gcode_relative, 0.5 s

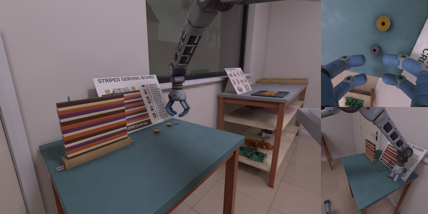R 720 -447 881, 0 1 -100, 100 -2 0, 26, tips 19 -21 130, 18 21 131, -18 21 130, -18 -21 130. Base. Camera 385 331 1132, 48 -85 -23, -87 -49 -4

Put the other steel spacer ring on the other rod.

G91 G1 X0.6 Y1.2 Z-24.7 A0.0 B0.0 C0.0 S26.0
